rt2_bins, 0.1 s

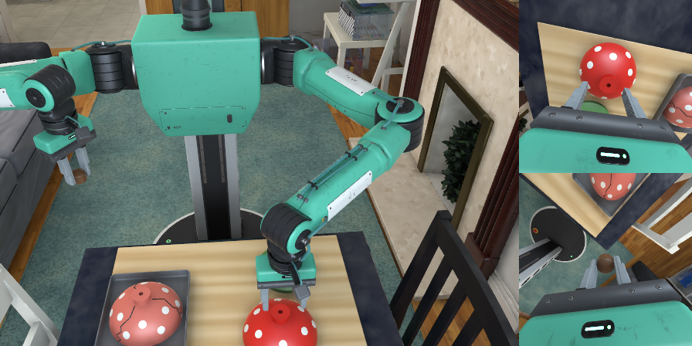R 445 -258 294, -1 0 -100, 80 -60 -1, 31. L 679 170 120, 1 0 -100, 1 -100 0, 66. Base. Camera 1269 92 908, -79 4 -61, 6 100 -1

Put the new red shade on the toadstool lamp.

0 128 128 128 128 128 128 254 127 128 128 128 128 128 111 128 128 128
